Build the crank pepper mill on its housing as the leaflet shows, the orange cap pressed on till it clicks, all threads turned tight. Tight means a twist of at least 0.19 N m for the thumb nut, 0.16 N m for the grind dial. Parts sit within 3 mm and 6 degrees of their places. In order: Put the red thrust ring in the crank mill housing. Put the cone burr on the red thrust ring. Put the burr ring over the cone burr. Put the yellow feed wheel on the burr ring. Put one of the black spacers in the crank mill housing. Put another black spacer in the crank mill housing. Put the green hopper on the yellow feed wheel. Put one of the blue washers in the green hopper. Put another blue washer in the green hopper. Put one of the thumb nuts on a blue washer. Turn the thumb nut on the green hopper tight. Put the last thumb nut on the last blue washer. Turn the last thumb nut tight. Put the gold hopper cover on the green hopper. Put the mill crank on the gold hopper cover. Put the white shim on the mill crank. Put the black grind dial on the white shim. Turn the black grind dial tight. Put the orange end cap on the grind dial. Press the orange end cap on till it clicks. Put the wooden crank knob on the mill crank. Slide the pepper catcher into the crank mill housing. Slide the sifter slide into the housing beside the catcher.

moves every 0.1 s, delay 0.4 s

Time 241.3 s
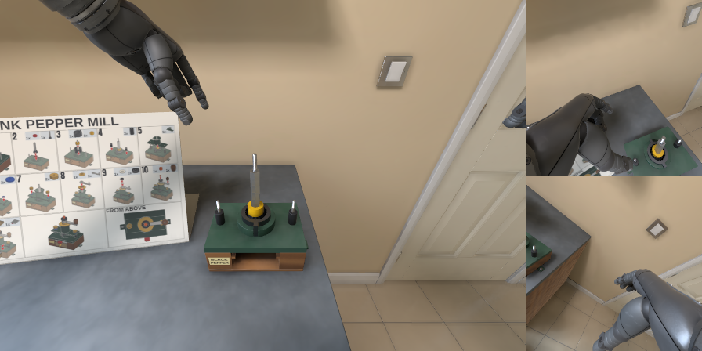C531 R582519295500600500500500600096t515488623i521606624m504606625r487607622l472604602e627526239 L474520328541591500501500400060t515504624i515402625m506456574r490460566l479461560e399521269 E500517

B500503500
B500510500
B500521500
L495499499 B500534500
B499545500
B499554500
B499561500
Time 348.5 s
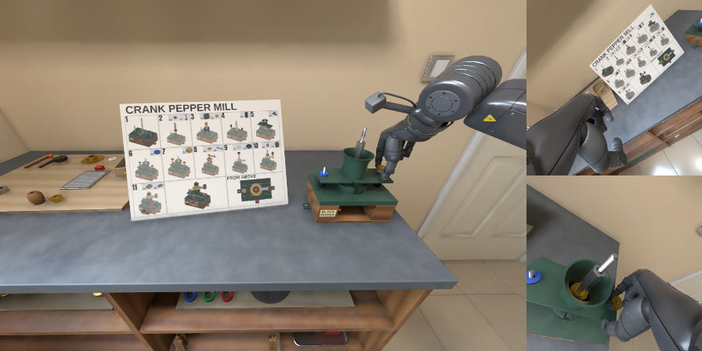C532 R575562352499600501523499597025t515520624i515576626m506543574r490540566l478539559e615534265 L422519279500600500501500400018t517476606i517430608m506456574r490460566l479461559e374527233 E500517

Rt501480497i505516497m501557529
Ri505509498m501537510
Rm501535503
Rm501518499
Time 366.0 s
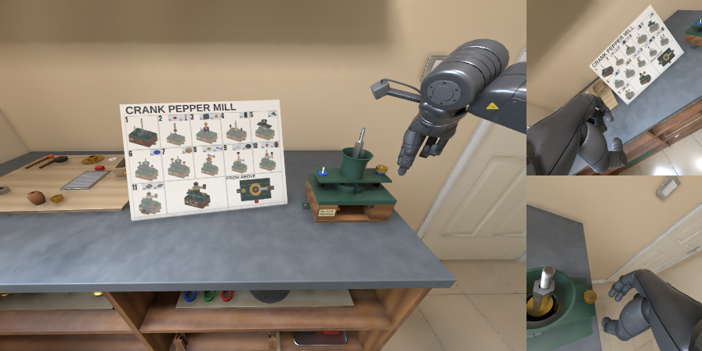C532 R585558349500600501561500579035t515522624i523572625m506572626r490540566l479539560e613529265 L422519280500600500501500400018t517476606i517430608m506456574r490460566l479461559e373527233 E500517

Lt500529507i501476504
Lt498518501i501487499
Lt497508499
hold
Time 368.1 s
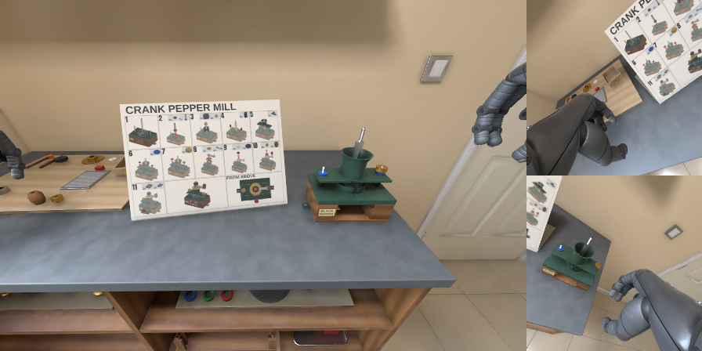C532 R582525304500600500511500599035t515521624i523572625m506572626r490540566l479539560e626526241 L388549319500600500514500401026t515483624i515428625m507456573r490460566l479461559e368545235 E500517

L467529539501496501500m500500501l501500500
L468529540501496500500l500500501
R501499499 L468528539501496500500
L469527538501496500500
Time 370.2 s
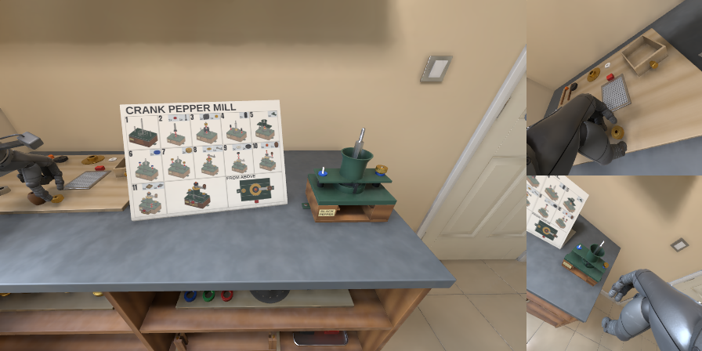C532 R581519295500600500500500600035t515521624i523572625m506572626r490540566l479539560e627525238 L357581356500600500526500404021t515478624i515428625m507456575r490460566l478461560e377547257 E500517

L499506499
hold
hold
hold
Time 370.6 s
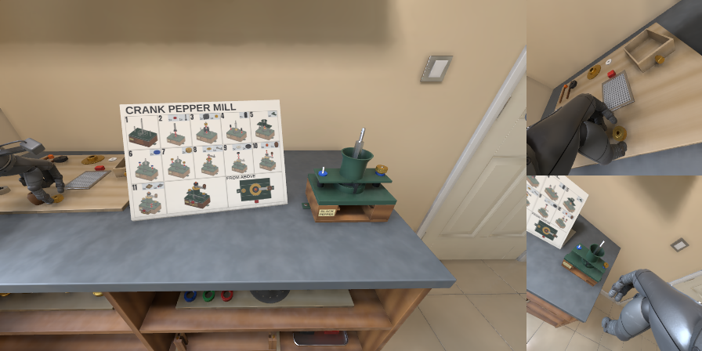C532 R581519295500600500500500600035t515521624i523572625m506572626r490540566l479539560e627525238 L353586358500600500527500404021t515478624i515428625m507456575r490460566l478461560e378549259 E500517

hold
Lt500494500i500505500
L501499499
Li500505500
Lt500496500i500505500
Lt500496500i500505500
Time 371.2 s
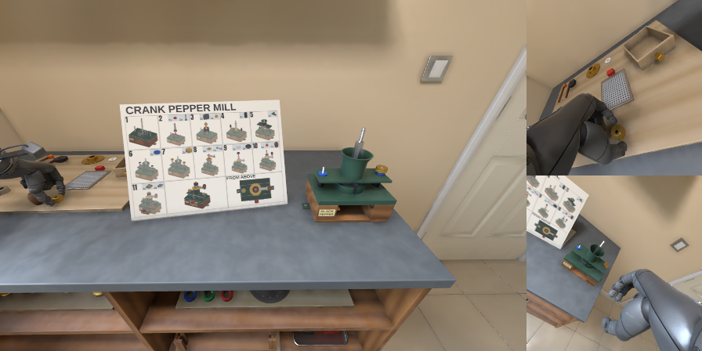C532 R581519295500600500500500600035t515521624i523572625m506572626r490540566l479539560e627525238 L353587358500600501527501404021t515478624i515428625m507456575r490460566l478461560e378550259 E500517

Lt500496500i500503500
Lt500497499i500504499m500500499
Lt500493498i501508498m500500497r500500498l500500498
Lt501489496i502512496r500500497l501500497
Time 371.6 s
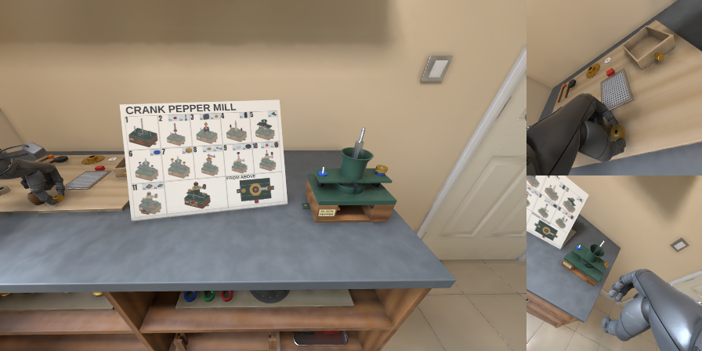C532 R581519295500600500500500600035t515521624i523572625m506572626r490540566l479539560e627525238 L353587358500600501527501404013t515472624i515434626m507456575r490460566l478461560e378550259 E500517

Lt501489497m500500497
L501495499t501488497i502512497m500500497r500500497l501499497
L501489499m500500497r500500497
L508481496m500500497l500500498
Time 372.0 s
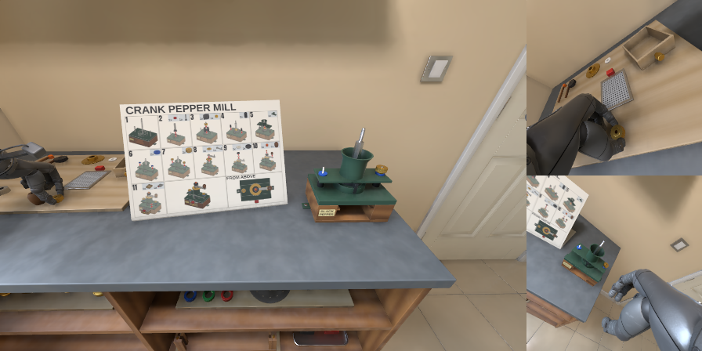C532 R581519295500600500500500600035t515521624i523572625m506572626r490540566l479539560e627525238 L353587358500600501527501404011t515471624i515436626m507456572r490460564l478461558e378550259 E500517

L518475491m500500497r500500497l500500498
L531471486
L542471481i501512496m500500497r500499497l500499498
R501499499e500500500 L548473478e492491481
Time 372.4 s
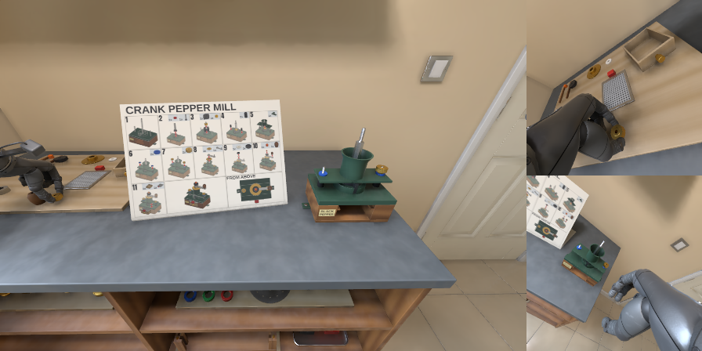C532 R581519295500600500500500600035t515521624i523572625m506572626r490540566l479539560e627525238 L353585358500600501527501404010t515471624i516436626m507456569r490460561l479460555e378549259 E500517

L549474477m500500497r500499498l500499498e494490484
L549473480
L550473483
L552470489m500499499r499499499l500499499
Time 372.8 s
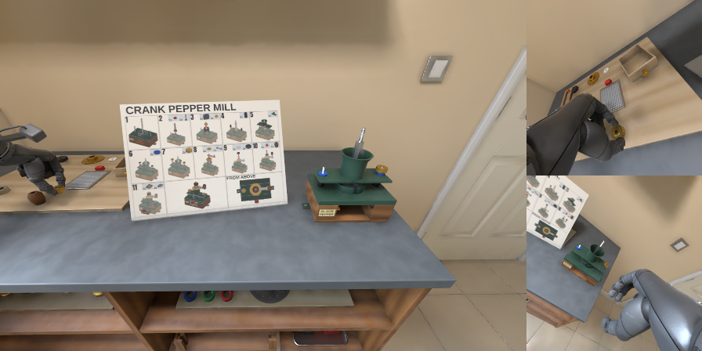C532 R581519295500600500500500600035t515521624i523572625m506572626r490540566l479539560e627525238 L366575352500600501527501404010t515471624i516436626m507456566r490460558l479460553e375546253 E500517

L551469495499501500500
L550467504e518478520
L547466511r500498499e524473524
L545466517
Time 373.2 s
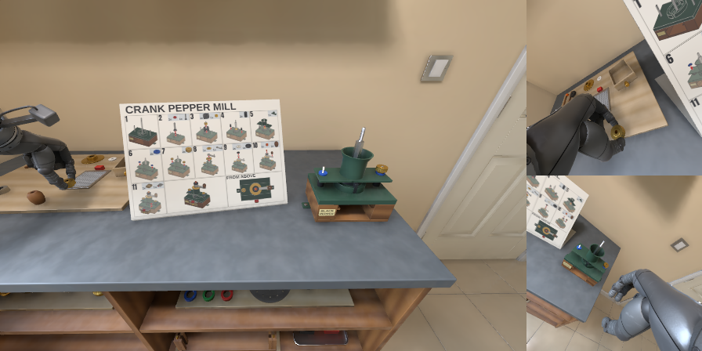C532 R581518295500600500500500600035t515521624i523572625m506572626r490540566l479539560e627525238 L386564345500600501527501404010t515471624i515436625m507456564r490459557l478459551e373543248 E500517

L543467520
L537471519
L529476515
L519484509501501499500
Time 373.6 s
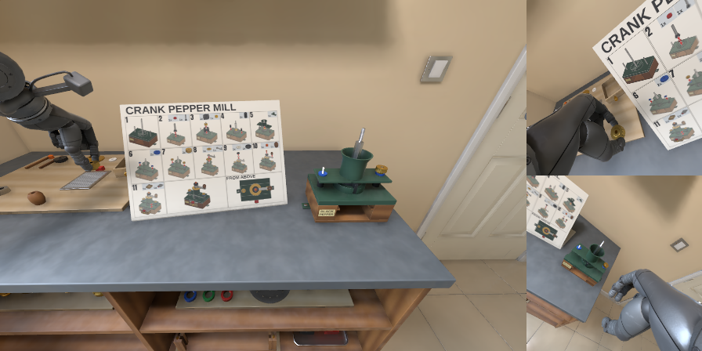C532 R581519295500600500500500600035t515521624i523572625m506572626r490540566l479539560e627525238 L407550348500600500527500404011t515471624i515436625m507455563r490457556l478458551e382532258 E500517

hold
L501498500
hold
hold
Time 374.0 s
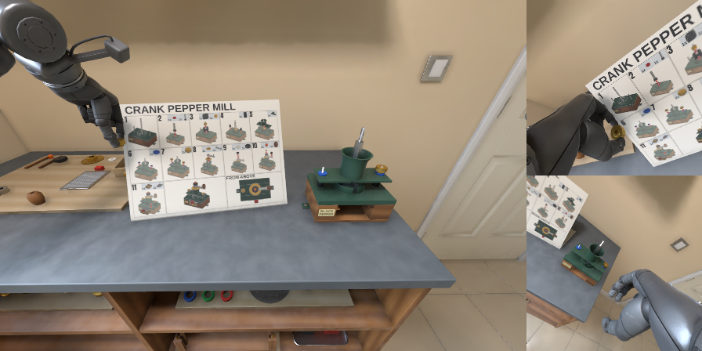C532 R581519295500600500500500600035t515521624i523572625m506572626r490540566l479539560e626525238 L419541355500600500526500403011t515471624i515436625m507455563r490457555l478458551e393526267 E500517

hold
hold
L499499499
L498499499
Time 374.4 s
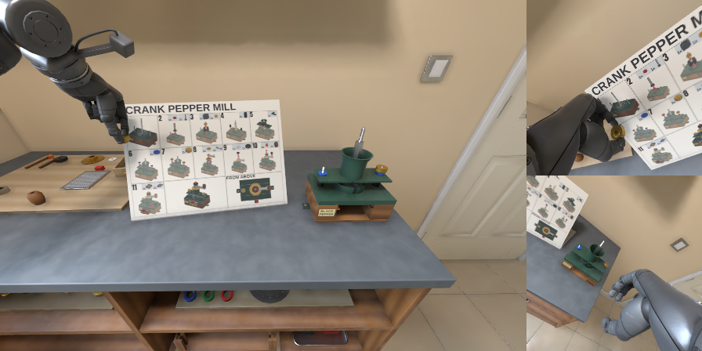C532 R581519295500600500500500600035t515521624i523572625m506572626r490540566l479539560e627525238 L420541355500600501526500403011t515471624i515436625m507455563r490457555l478458551e393526267 E500517

hold
hold
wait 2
B500496500
B500489500
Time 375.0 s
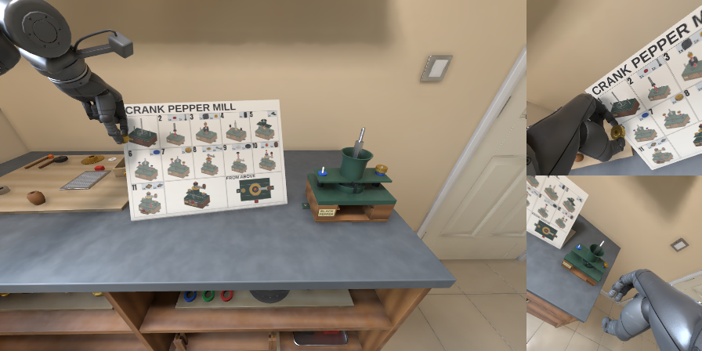C532 R581519295500600500500500600035t515521624i523572625m506572626r490540566l479539560e627525238 L419541355500600501526500403011t515471624i515436625m507455563r490457555l478458551e393526267 E500517

B500480501
L504497498500500501500 B500471501
B501463500
B501455500
B501449501
B500443501
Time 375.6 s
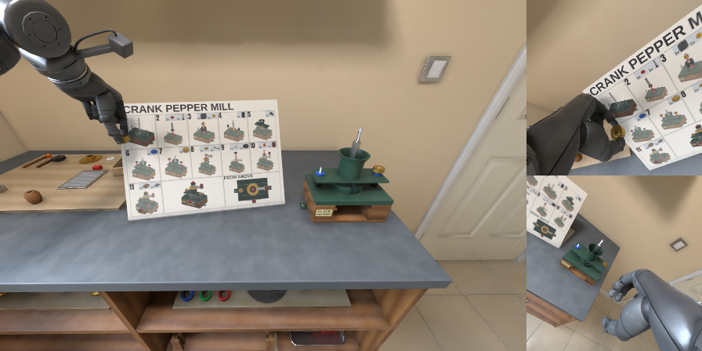C532 R581518295501600500500500600035t515521624i523572625m506572626r490540566l479539560e629525238 L419541355501600501526500403011t515471624i515436625m507455563r490457555l478458551e396526267 E500517

B500439501
B500434501
B501430501
B501428501
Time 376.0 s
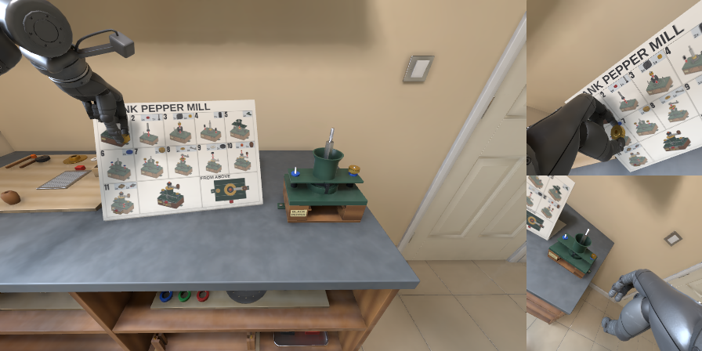C532 R581519295500600500500500600035t515521624i523572625m506572626r490540566l479539560e627525238 L420541355500600500526500403011t515471624i515436625m507455563r490457555l478458551e394526267 E500517

L501499500 B501427501
B500426502
B500428501
B500430501
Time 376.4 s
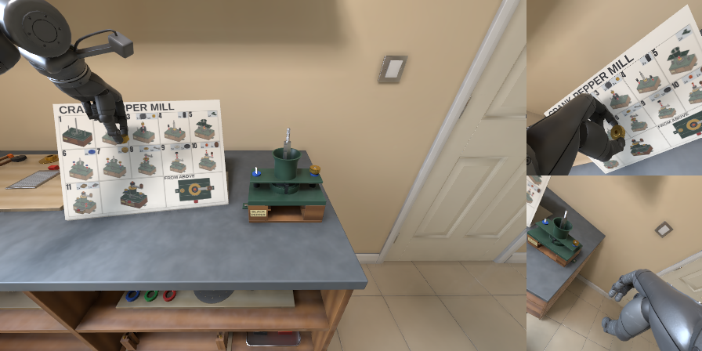C532 R581519295500600500500500600035t515521624i523572625m506572626r490540566l479539560e627525238 L419541355500600501526501403011t515471624i515436625m507455563r490457555l478458551e393526267 E500517

B501432501
B501437501
B501441501
B500447501
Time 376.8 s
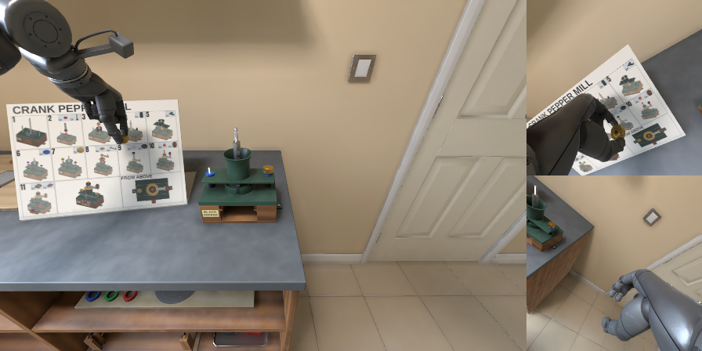C532 R581519295500600500500500600035t515521624i523572625m506572626r490540566l479539560e626525238 L419541355500600500526500403011t515471624i515436625m507455563r490457555l478458551e393526267 E500517

B500453501
B500461501
B501468501
B500476500
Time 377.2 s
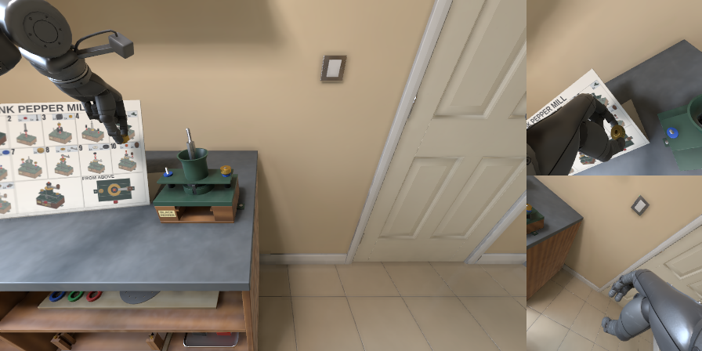C532 R581519295500600500500500600035t515521624i523572625m506572626r490540566l479539560e629525238 L419541355500600500526500403011t515471624i515436625m507455563r490457555l478458551e395526267 E500517

B500484500
hold
hold
hold
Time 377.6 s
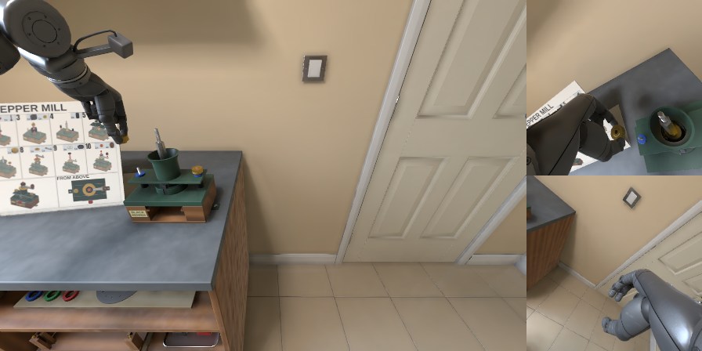C532 R581519295500600500500500600035t515521624i523572625m506572626r490540566l479539560e627525238 L419541355500600501526501403011t515471624i515436625m507455563r490457555l478458551e393526267 E500517

hold
hold
hold
hold
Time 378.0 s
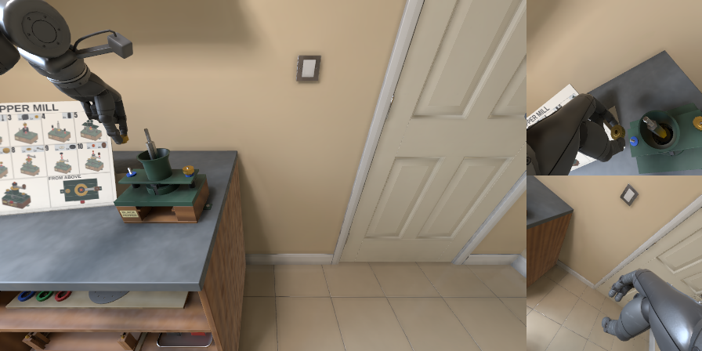C532 R581519295500600500500500600035t515521624i523572625m506572626r490540566l479539560e626525238 L419541355500600501526501403011t515471624i515436625m507455563r490457555l478458551e393526267 E500517

hold
hold
L498509499
L497519499500500501500
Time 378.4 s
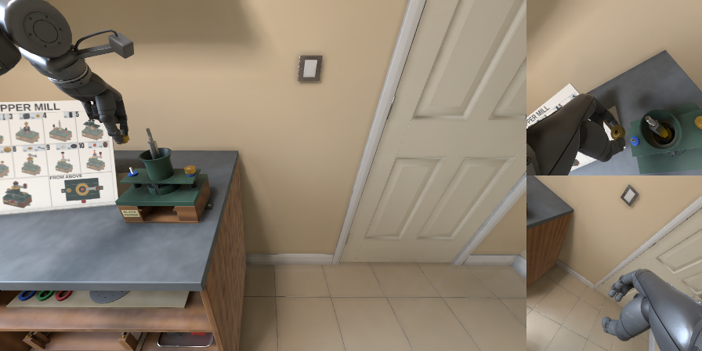C532 R581519295500600500500500600035t515521624i523572625m506572626r490540566l479539560e626525238 L419541355500600500526500403011t515471624i515436625m507455563r490457555l478458551e393526267 E500517

L495528499
L495529499500500501500
L496525499499500501500
L497518499
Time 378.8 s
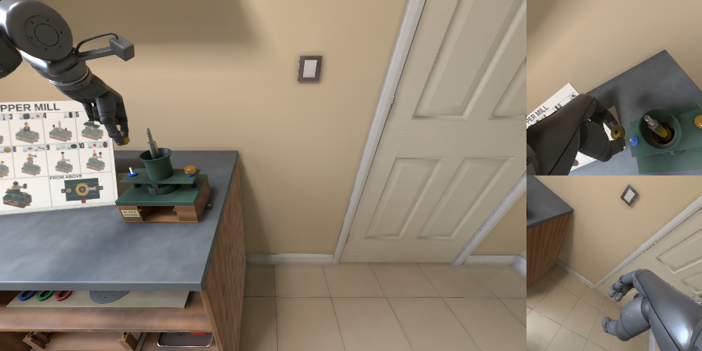C532 R581519295500600500500500600035t515521624i523572625m506572626r490540566l479539560e626525238 L419543355500600500526500403011t515471624i515436625m507455563r490457555l478458551e393526267 E500517

L499509499
hold
hold
hold
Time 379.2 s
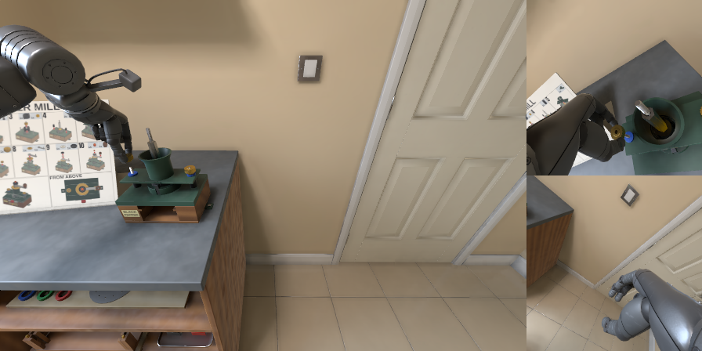C532 R581519295500600500500500600035t515521624i523572625m506572626r490540566l479539560e627525238 L417554355498600500526500403011t515471624i515436625m507455563r490457555l478458551e389532266 E500517

L500499499500500501500
L500501499499500502500
L500503500
L500503500
L500503499
L500502498
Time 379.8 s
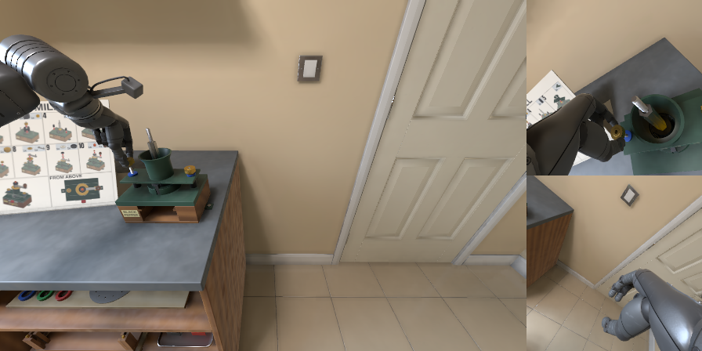C532 R581519295500600500500500600035t515521624i523572625m506572626r490540566l479539560e627525238 L417556355498600499526500403011t515471624i515436625m507455563r490457555l478458551e388533266 E500517

L499502499
L499503499
L500504499
L500504499e500498499
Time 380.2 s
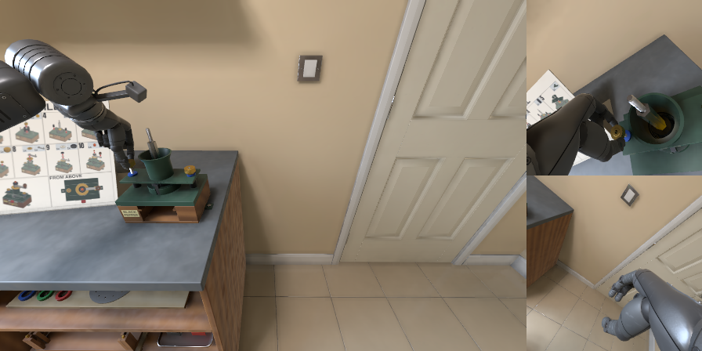C532 R581519295500600500500500600035t515521624i523572625m506572626r490540566l479539560e627525238 L417557355496600498526499403011t515471624i515436625m507455563r490457555l478458551e388533266 E500517

L500504499
L500503499
L500502499
L500501499
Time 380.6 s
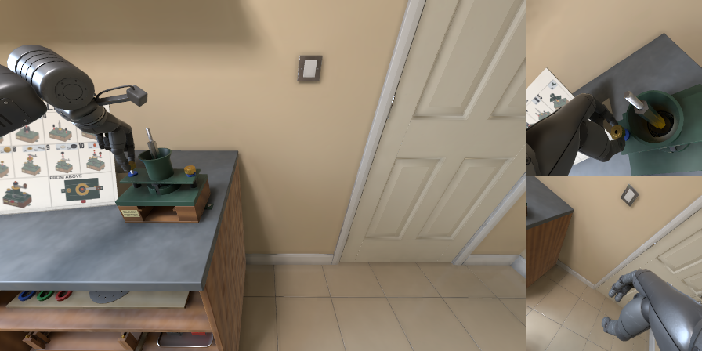C532 R581519295500600500500500600035t515521624i523572625m506572626r490540566l479539560e627525238 L417559355496600499526500403011t515471624i515436625m507455563r490457555l478458551e388534266 E500517

hold
hold
Lt500494499i501506499
Lt501500500i500500501
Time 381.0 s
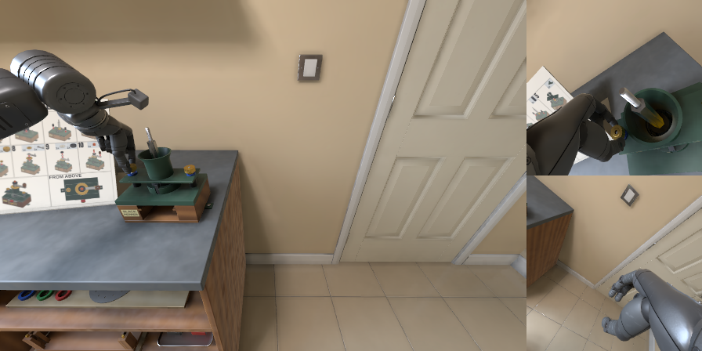C532 R581518295500600500500500600035t515521624i523572625m506572626r490540566l479539560e627525238 L417561355496600499526500403011t515471624i515436625m507455563r490457555l478458551e387533265 E500517

Lt500501500i500499500
Lt500502500i500499500
L499500499t500502500i500498499
Lt500503500i500497500
Lt500506500i500493500m500501504r500502504l500502503
Lm500501506l500501503
Lr500502507l501502506
Lm499500506r500500504l501501503
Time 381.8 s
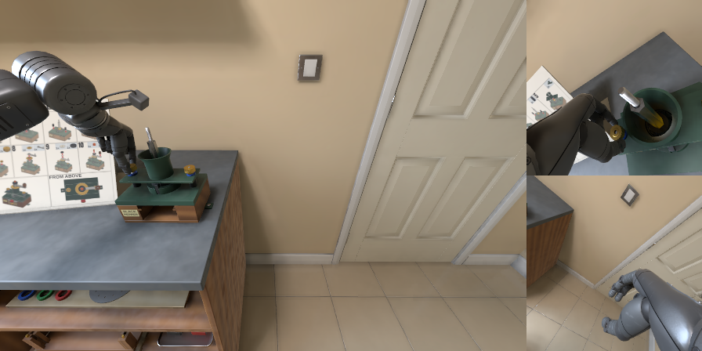C532 R581518295500600500500500600035t515521624i523572625m506572626r490540566l479539560e626525238 L417561355496600498526499403014t515474624i515434626m507455563r490457555l478458551e387534265 E500517

Lm499500505r500500504
Lm500500505r500500502l500500502
L501498494m500500502r500500502
L502498487501501497500m500500501r500500502
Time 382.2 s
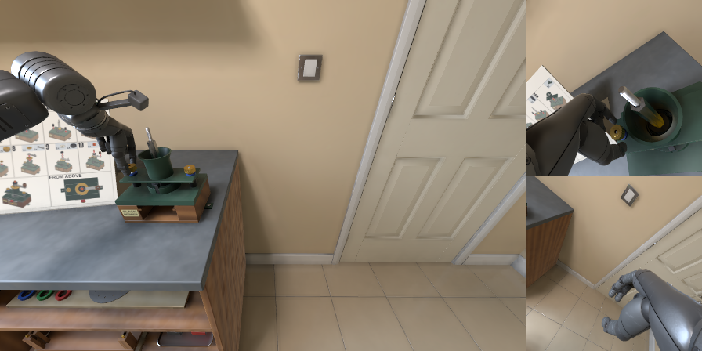C532 R581518295500600500500500600035t515521624i523572625m506572626r490540566l479539560e626525238 L417561355496600499526500403023t515479624i515427626m507456569r490459561l478460555e387534265 E500517

L509498483501501496500l500500502
L521499486r500501501
L524499488500500499500r500501501
L514499485i501511499l501501501
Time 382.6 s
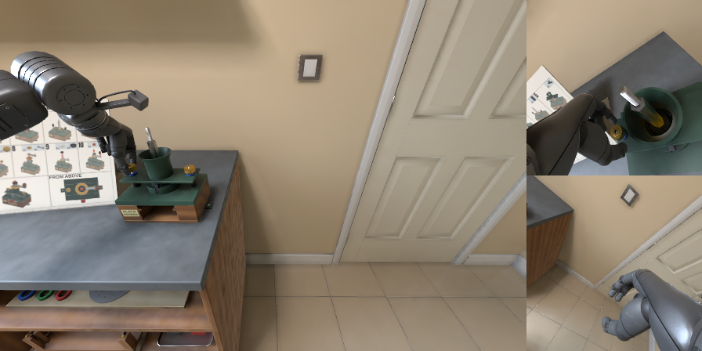C532 R581518295500600500500500600035t515521624i523572625m506572626r490540566l479539560e626525238 L417561354496600499526500403023t515480624i515427626m506456574r490459564l478460558e386534264 E500517

L492499485
L473499489i500501500
L466500497i500499500
L468501506i498493501
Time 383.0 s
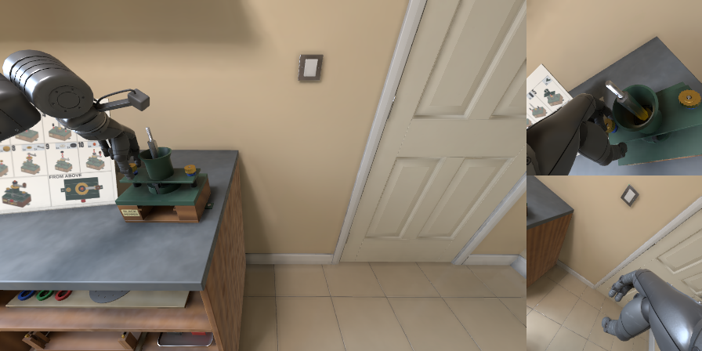C532 R581518295500600500500500600035t515521624i523572625m506572626r490540566l479539560e627525238 L423561350500600500525500403025t515480624i515423626m506456574r490460566l478460559e386534263 E500517

L486503513i498490501e504498505
L509501515
L527497509i500499500
L534498500i500501500
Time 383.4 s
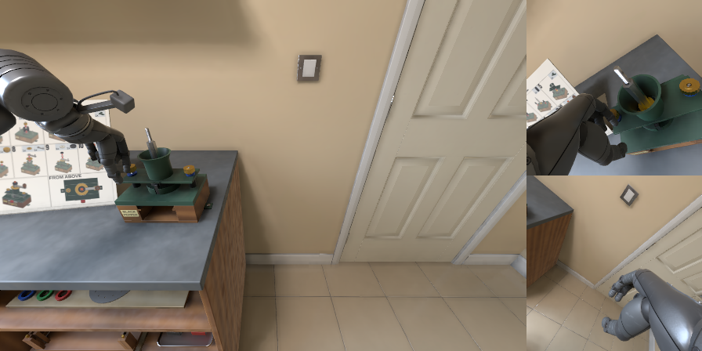C532 R581518295500600500500500600035t515521624i523572625m506572626r490540566l479539560e626525239 L415560346500600500525500403020t515480624i516434624m506456574r490460566l479461560e380537259 E500517

L530498492i502506500
L514498485i502511500
L491498485
L472499489i500501500
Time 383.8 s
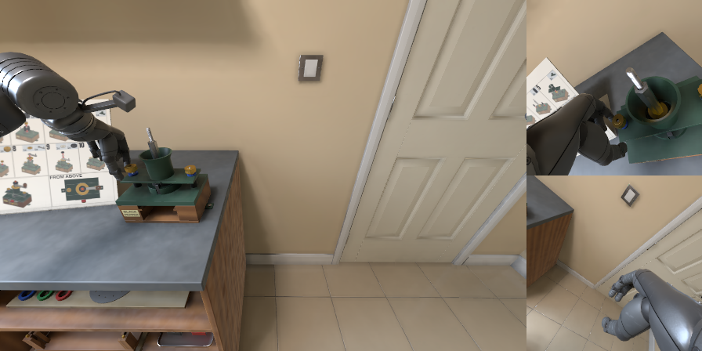C532 R581519295500600499500501600035t515521624i523572625m506572626r490540566l479539560e627525238 L417561351500600499526500403026t515480624i513421626m506456574r490460566l479461560e384535262 E500517

L467500497e489504487
L468501506i498493500
L485502513i497489501
L508502515
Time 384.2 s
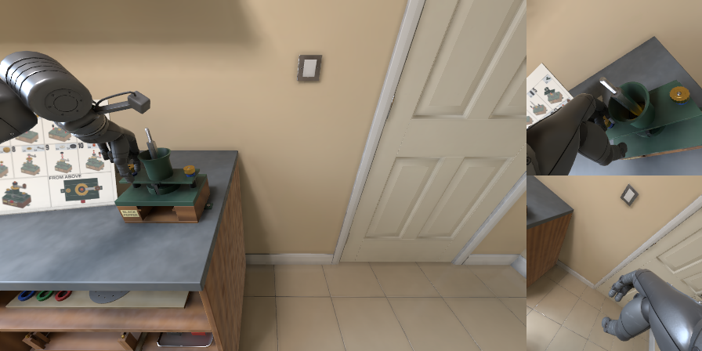C532 R581519295500600500500500600035t515521624i523572625m506572626r490540566l479539560e626525238 L423561347500600500525500403023t515480624i515428626m506456574r490460566l479461560e383535262 E500517

L527499509i500499500
L535498500
L529498491i502506500
L513498484i502511500
